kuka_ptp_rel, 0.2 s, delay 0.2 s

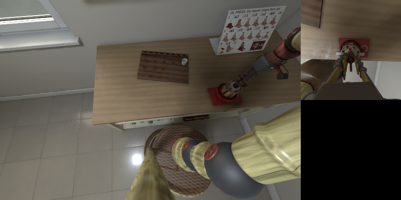R joints 27 -3 25 97 0 61 -51, 472 -227 218, 0 -1 -100, 41 -91 1, 23. Torso joints 174. Base. Camera 30 201 779, 35 8 -93, 23 -97 0

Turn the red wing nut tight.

PTP_REL {A1 0.10, A2 -0.22, A3 0.08, A4 0.20, A5 0.22, A6 -0.31, A7 20.01}
GRIP(13.8)
